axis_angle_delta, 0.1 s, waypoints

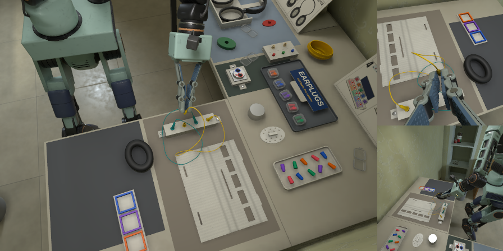R 397 330 967, 63 -20 -75, -2 -97 24, 6. Base. Camera 762 240 1561, -45 13 -88, 22 98 3

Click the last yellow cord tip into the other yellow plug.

position: -1.9 0.9 -3.5; rotation: 0.83 -0.43 -0.37 12.2; gripper: 0.4
base: 0.0 0.0 0.0
